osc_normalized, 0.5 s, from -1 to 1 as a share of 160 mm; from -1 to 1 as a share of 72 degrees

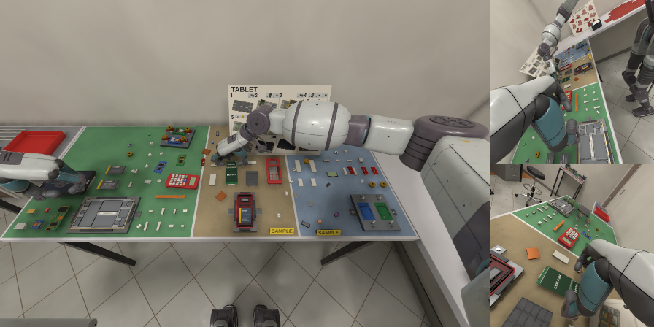R 587 61 45, 0 0 -100, -1 100 0, 31, tips 24 23 135, 24 94 136, 9 55 93. L 357 476 225, 0 0 -100, -35 94 0, 8, tips 24 -38 133, 26 -79 135, 9 -54 93. Base. Head 0 53. Camera 122 0 666, 60 0 -80, 0 -100 0

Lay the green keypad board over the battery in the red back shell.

[-0.083, -0.004, -0.202, 0.000, 0.000, -0.007, 0.48, 0.000, 0.000, 0.000, 0.000, 0.000, 0.000, 0.000, 0.000, 0.000, 0.000, 0.000, 0.000, 0.000, 0.000, 0.000, 0.86, 0.000, 0.000, 0.000, 0.000, 0.000, 0.000, 0.000, 0.000, 0.000, 0.000, 0.000, 0.000, 0.000, 0.000]
